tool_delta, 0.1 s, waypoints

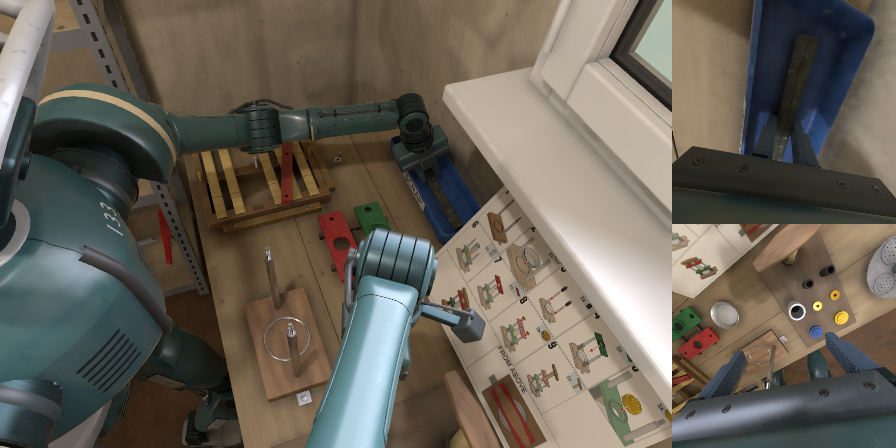R 57 573 226, 0 100 0, -2 0 -100, 110. L 226 819 762, 34 94 10, 89 -35 28, 21. Base. Camera 845, 1 80 60, 100 -1 0

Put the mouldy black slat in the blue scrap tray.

R500500500 L500500498500500500510 B500500500
